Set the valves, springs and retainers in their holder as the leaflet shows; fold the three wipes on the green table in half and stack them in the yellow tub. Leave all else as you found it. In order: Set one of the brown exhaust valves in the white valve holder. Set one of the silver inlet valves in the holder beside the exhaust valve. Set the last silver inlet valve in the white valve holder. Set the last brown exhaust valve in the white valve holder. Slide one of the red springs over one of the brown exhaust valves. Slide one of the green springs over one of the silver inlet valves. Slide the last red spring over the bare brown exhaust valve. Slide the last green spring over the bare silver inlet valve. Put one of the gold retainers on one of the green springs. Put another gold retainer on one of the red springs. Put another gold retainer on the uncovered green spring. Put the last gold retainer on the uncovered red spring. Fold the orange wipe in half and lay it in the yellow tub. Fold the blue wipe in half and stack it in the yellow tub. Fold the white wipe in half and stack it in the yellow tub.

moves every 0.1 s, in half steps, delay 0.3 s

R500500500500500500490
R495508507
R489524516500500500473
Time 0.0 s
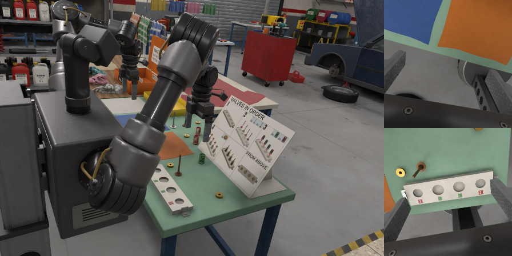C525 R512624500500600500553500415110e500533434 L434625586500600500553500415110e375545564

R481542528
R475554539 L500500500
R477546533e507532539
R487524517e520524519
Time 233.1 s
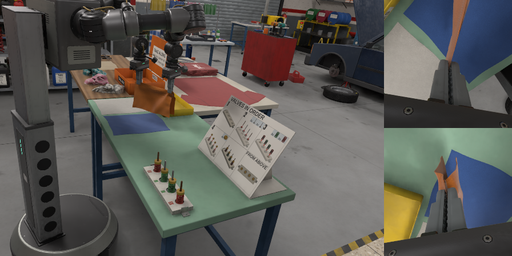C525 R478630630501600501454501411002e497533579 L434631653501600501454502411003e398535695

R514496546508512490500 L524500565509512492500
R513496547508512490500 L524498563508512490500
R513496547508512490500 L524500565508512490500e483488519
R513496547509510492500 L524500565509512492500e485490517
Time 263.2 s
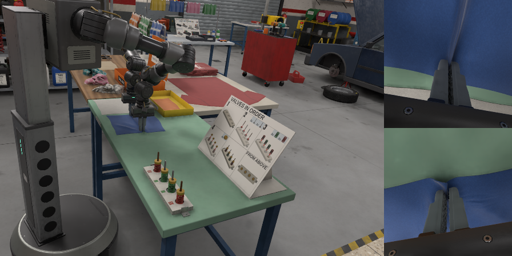C525 R446679611500600500411500455006e492576586 L424679656500600500410500456003e394575696

R500480500 L500480502
R502476500 L500476502
R500472498 L498472500
R500464498 L498464500
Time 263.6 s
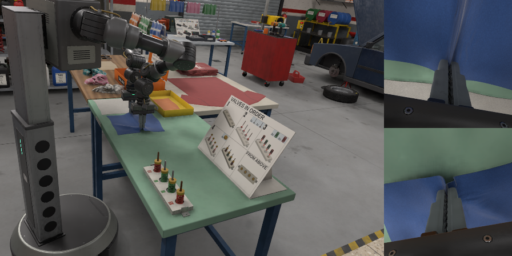C525 R446675611499600500411500455002e493573586 L424675655500600500410500456003e394573697

R500456500 L500456500
R500452500 L500450500
R500452500 L500452500
R500450498 L500452500e505462503
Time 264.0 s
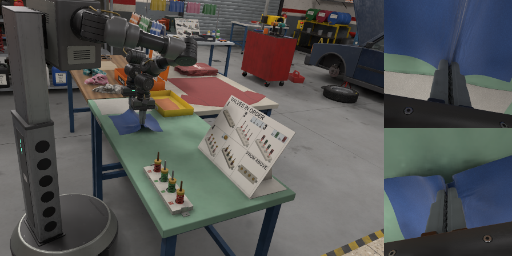C525 R446668611500600500411500455002e494569586 L424668656500600500410500456003e394569699

R500450498 L500450500e503458506
R500450500 L500450500e501460506
R500452500 L498450500e499462506
R500452500 L500450502
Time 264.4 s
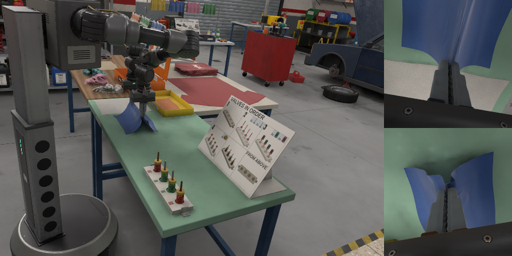C525 R446658611500600500411500455002e495561587 L424658656500600500410500456003e395561700

R500452500 L498452500
R500450500 L500452500
R500450500e495450505 L500452500
R500454498e495450505 L500454500e498452498
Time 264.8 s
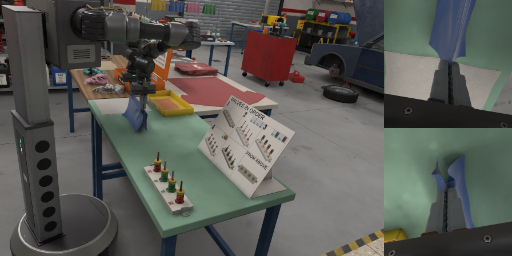C525 R446648611500600500411500455002e495552588 L424648656500600500410500456003e395553702

R500460500 L498458500e503440491
R500468500 L500468500e503450491
R500480498 L500480500
R500490500 L500490500
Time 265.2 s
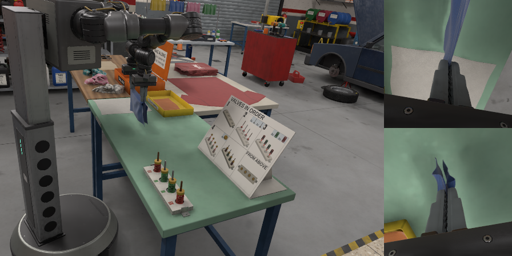C525 R446638611500600500411500455002e495542588 L424638656500600500410500456003e394545702

hold
hold
hold
R500500498
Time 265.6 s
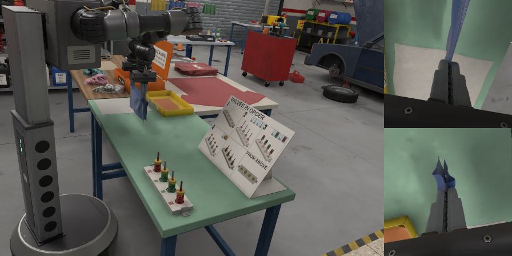C525 R446634611500600500411500455002e495537587 L424634656500600500410500456003e394538701

hold
hold
hold
hold
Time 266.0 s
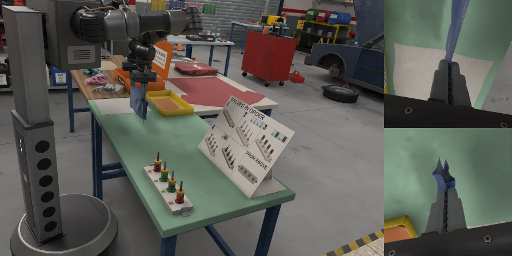C525 R446634611500600500411500455002e495537587 L424634656500600500410500456003e394538702

hold
hold
hold
R506498511501500496500 L506496513502500498500
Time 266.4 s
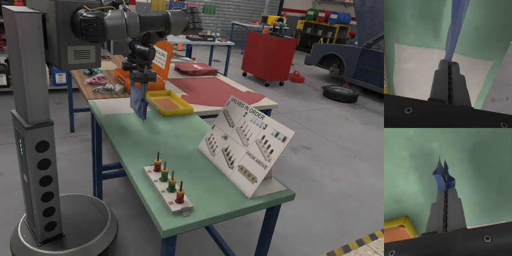C525 R446634611500600500411500455002e495537587 L424634656500600500410500456003e394538702

R515494526 L513492526503500495500
R524488542503500493500 L522490541503498493500
R530486552504500491500 L527488550504498491500
R530486555506500489500 L530484555504500491500
R530486555504500489500 L528484556506500491500
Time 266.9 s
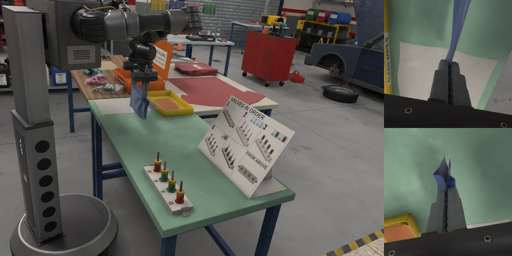C525 R448633614501600501411502455002e494536588 L426633659502600501410502456003e393538703

R530486555504500491500 L528486556506498491500
R532486555504498491500 L530486553504498491500
R532486555506498491500 L532486555504500491500
R532488555506500489500e484486523 L530488555506500491500
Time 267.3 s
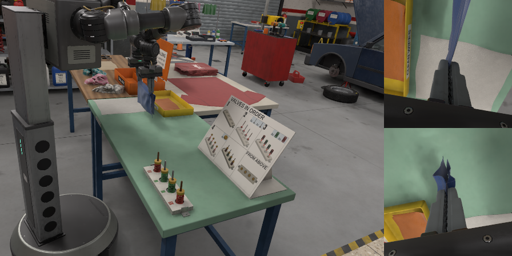C525 R455630626508600504411509455002e492533592 L432630670508600504411509455003e390535707

R532492555506500489500e484490523 L530492555506500491500e484490515
R531496557506498489500e486496523 L531496557506498489500e486494513
R531498557506498491500e486500523 L531498557506498489500
R533500557504500491500 L530500555504500491500
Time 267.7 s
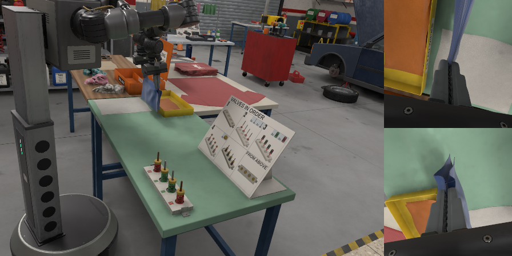C525 R461628637515599508412517455002e490531595 L439628681515599508412517455003e386534710

R532500555504500491500 L530500555504500491500
R532502555506498489500 L530502555504498491500
R532502555506498489500 L530500555506498491500
R532500555506500489500 L530500555506500489500
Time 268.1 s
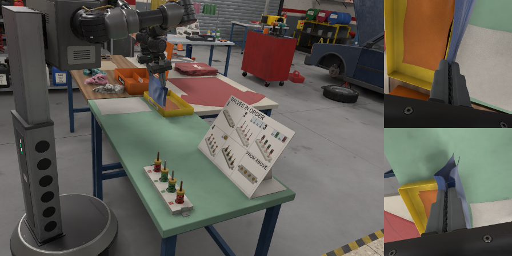C525 R468628649521597511414524455002e487530600 L445628693521597511414524456003e383533713

R532500555506500491500 L530500555506500489500
R533500557506498491500 L531500557506498489500
R531500557504498491500 L528500556504498491500e495504505
R532500555504500489500 L530500555504500491500
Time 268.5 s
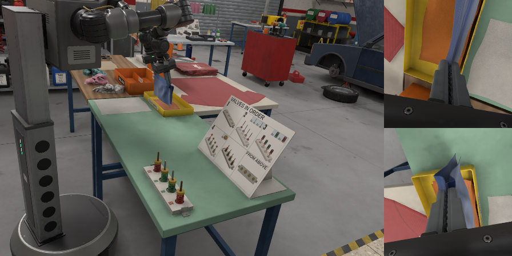C525 R475628661528595515416532456002e484532605 L452628705528595515416532456003e382535715

R532500555506500489500 L532500555506500491500
R530500555506500489500 L530502555506498489500
R530500555506498491500 L530500555506498489500
R533500557506498491500 L531500557506500491500
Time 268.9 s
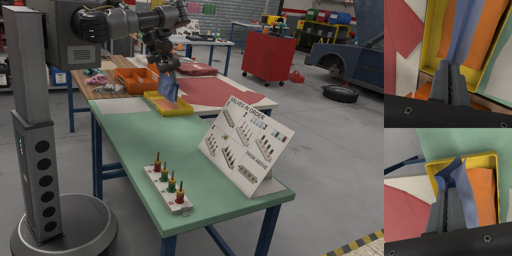C525 R482628672534592518419539456002e480534611 L458628716534592518418538457003e380537716

R533500557506500489500 L530500555504500491500
R532500555504500489500 L530500555504498489500
R530500553504498491500 L528500552506498491500
R527500546504498491500 L524500544506500491500
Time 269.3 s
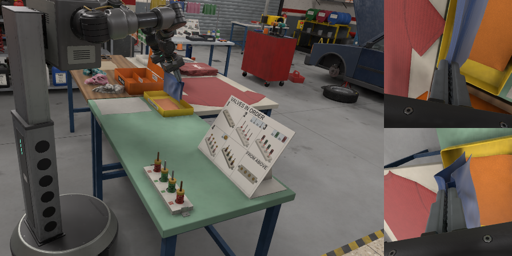C525 R488628684540589522422545457002e475537617 L465628728540589522421545458003e381541717

R521500535505500493500 L519498535
R512500522503500495500 L513500524501500496500
R506500511
L500500502
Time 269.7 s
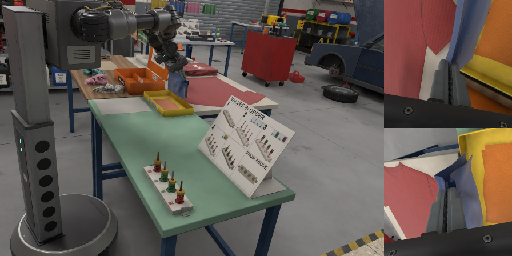C525 R494628695545586525425551458002e469540623 L470629738545586525425552459003e382545716

L500498500502498500500
R500498498
hold
hold
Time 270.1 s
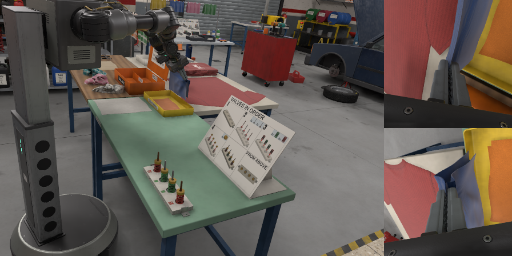C525 R496629697546585525426553459002e467542625 L471629740546585525425553459003e382546716

hold
hold
hold
hold
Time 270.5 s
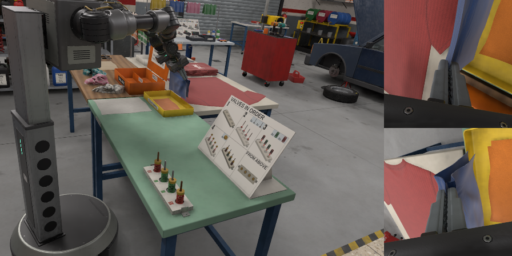C525 R496628697546585526426553459002e467542625 L472629740546585526426553459003e382546715

hold
hold
hold
hold
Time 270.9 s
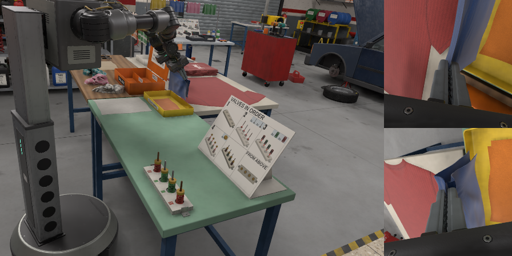C525 R496628697546585526426553459002e467542625 L472629740546585526426553459003e382546715

hold
hold
hold
hold
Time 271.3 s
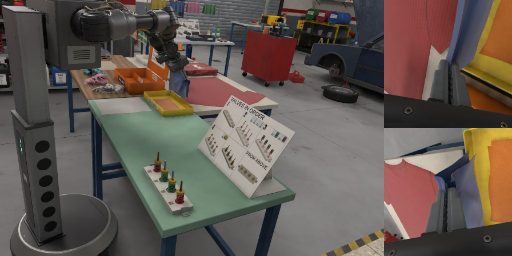C525 R496628697546585526426553459002e467542625 L472629740546585526426553459003e382546715

hold
R502506500 L500504500
R502512502 L500512502e505504495
R502518502 L502520502
R502522502 L504522501
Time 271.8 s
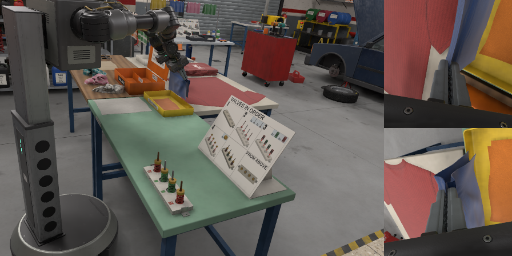C525 R496628697546585526426553459002e467542625 L472629740546585526426553459003e382546715

R504526501 L502524500
R504524501e502528500 L502524502
R502524502 L502524502
R502526500 L504524501
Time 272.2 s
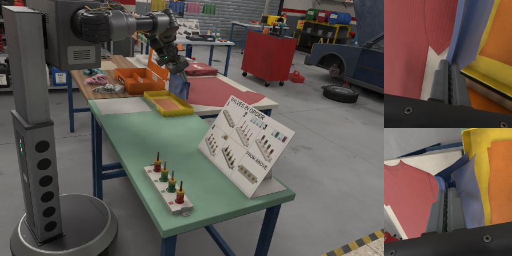C525 R496633697546585525426553459002e467545625 L472633741546585526426553459003e384548714

R502524502 L504524501
R502524500 L502526500
R502524500 L500524502
R500524500 L498524500
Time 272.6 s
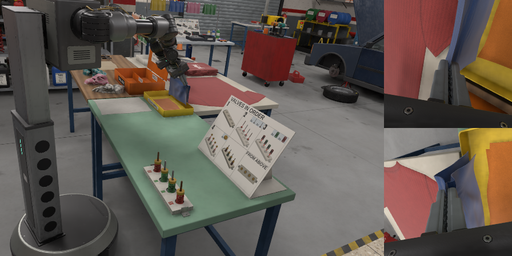C525 R497638698546585525426553459002e466550625 L473638741546585526426553459003e385552713

R495522497 L495522497
R491518496 L491516496
R486514492 L486514492
R482512489 L482514489
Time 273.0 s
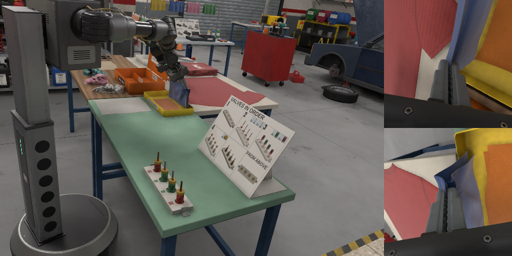C525 R497643698546585525426553459002e466554626 L473643741546585526426553459003e386556712

R481512487 L480512489
R479514487 L480512489
R482514489 L482512489
R482514489 L482514491
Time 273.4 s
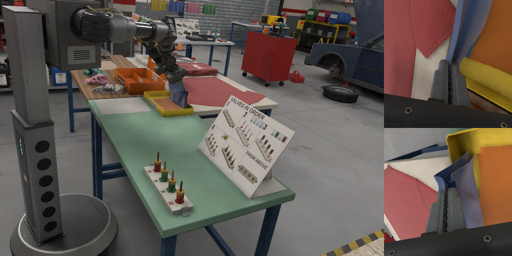C525 R494646696546585526426553459002e466555626 L470646739546585526426553459003e384558713

R484514491 L482516491
R484516491 L482516491
R484516491 L482516491e489502508
R482516489 L484516491e493500505
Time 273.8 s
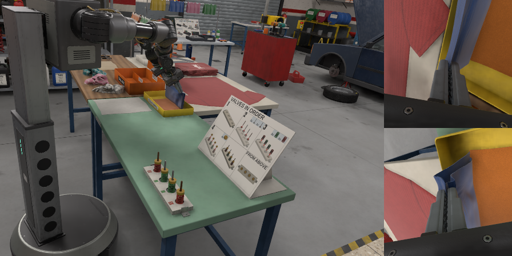C525 R490649694546585526426553459002e466557625 L466649737546585526426553459003e381558716

R482516489 L484516489
R484516489 L484516491
R484516491 L482516491
R484516491 L482516491
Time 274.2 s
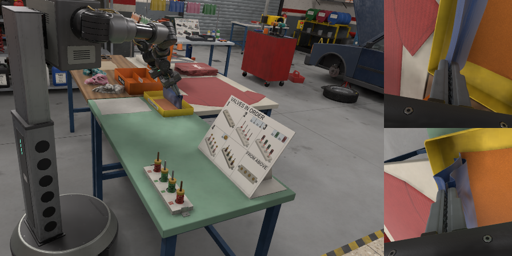C525 R487653692546585526426553459002e466558625 L463653736546585526426553459003e379559718

R484516491 L482516491
R484518491 L484518491
R484520491 L484520491
R484518491 L484518493
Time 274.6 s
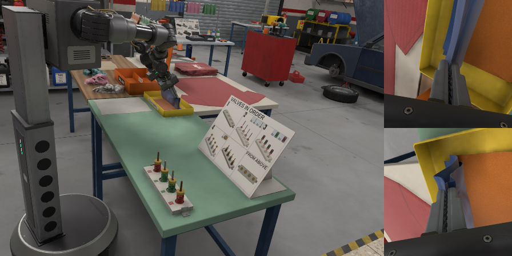C525 R483656690546585526426553459002e466560625 L459656734546585526426553459003e376560720

R484518491 L484518493
R486518490 L484518493
R484518491 L484518491
R484518491 L484518491
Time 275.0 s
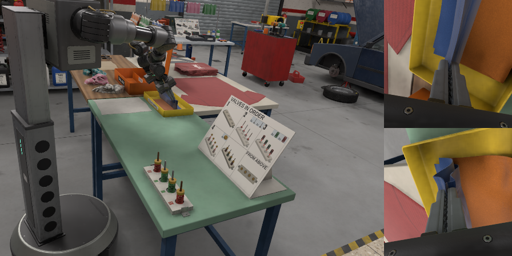C525 R480660688546585526426553459002e466563625 L456660732546585526426553459003e374562721

R484518491 L484518491
R484516491 L484516491
R484516491 L484516491
R484516491 L482516491
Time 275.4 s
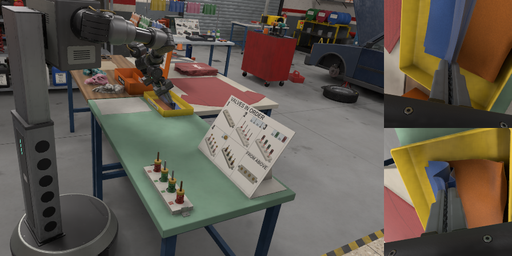C525 R477664686546585525426553459002e465566625 L453664730546585526426553459003e373565721

R482516489 L482516491e481518508
R482516489 L482516489e481520508
R484514491 L484514493
R486512492 L486514492
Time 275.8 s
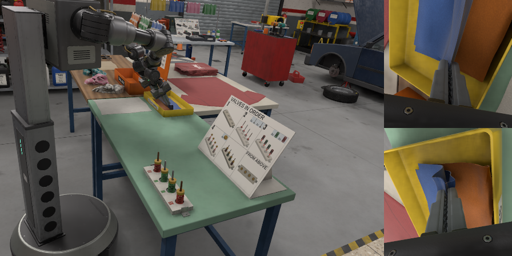C525 R474667685546585525426553459002e464568625 L449667728546585526426553459003e371567722

R491510494 L489510494
R493508495 L493508495
L496502499
hold
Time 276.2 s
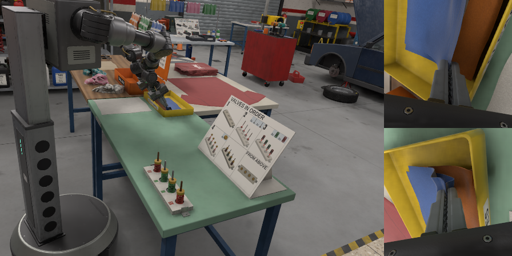C525 R470670683546585525426553459002e463570625 L446670726546585526426553459003e368570723

L500498500
hold
hold
hold
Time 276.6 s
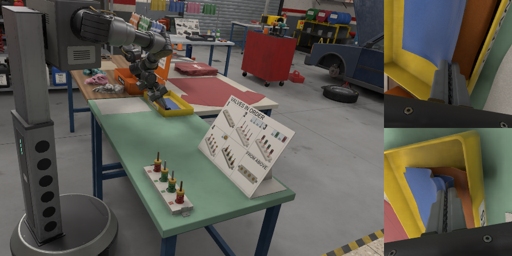C525 R470671683546585525426553459002e463571625 L445671726546585526426553459003e367571724

R498496498500500500513 L498498498500500500512
R495494497 L495494497
hold
R498498498 L498496498
R498496498 L496496499
R493490497 L493490497
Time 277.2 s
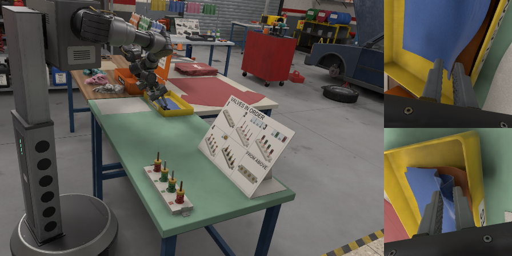C525 R469670682546585525426553459015e463571625 L445670726546585526426553459015e367570724

R491484494 L491484496
R488478492 L489480494
R484474491 L486474490
R482470491500500500510 L484468489500500500510
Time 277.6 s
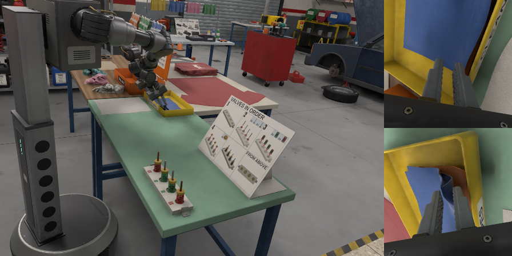C525 R468669682546585525426553459015e463570625 L444669725546585526426553459015e366569725

R477464488 L479462487
R475458486500500500521 L475460486500500500525
R473448485 L471448485e482456515
R470440483500500500517 L469440483500500500518
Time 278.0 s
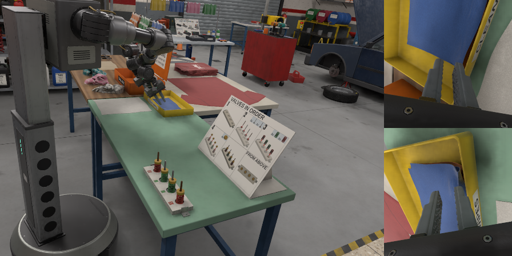C525 R465663680546585526426553459025e464566625 L441663723546585526426553459017e364566727

R471436485e489436516 L470436483
R473440485e483434517 L473440485
R479454487e486448513 L480454489
R486468492e490462510 L487468494
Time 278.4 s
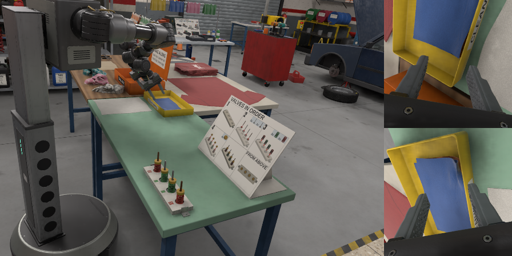C525 R459652677546585526426553459056e465560626 L435652720547585526426553459056e359557730

R495484497 L495486495
R500496498
hold
hold
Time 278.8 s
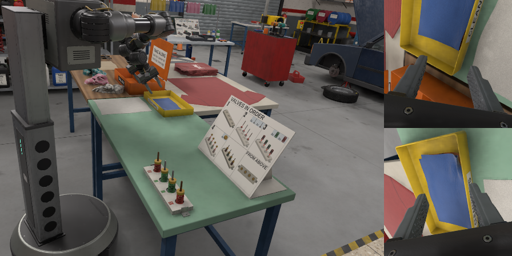C525 R455643675546585526426553459056e462548629 L431643718547585526426553459056e356550732

L500498500
hold
hold
hold
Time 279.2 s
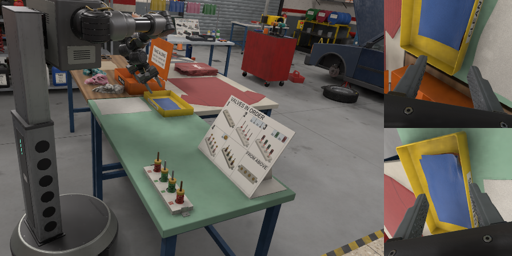C525 R455643674546585526426553459056e462547629 L431643718546585526426553459056e356550732

L502498500
hold
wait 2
R484500499497500505500 L484500499497502505500
R467500498494500511500 L467502498494502511500
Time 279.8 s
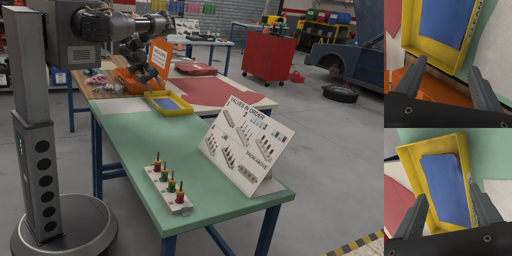C525 R455643674546585526426553459056e462547629 L431643718546585526426553459056e356550732

R447500497491502518500e484484511 L449502499491500518500
R435502498487502521500e476480514 L435502498488500523500
R430502496486500523500e478488514 L431500498486500523500
R428502497486500525500 L429500499486500525500
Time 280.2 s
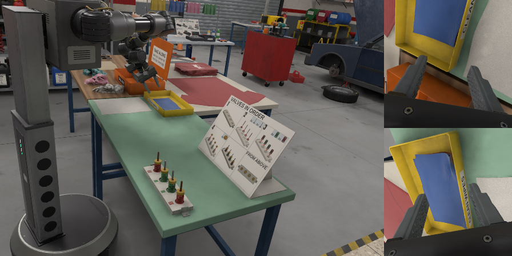C525 R451643674542588523423548457056e462547629 L427643718542588523423548458056e355549733

R430502496488500525500 L430504496486500525500
R430502496488500525500 L432500496486502525500
R430504496486502525500 L433502498488502525500
R430502496486502523500 L433502498488500525500
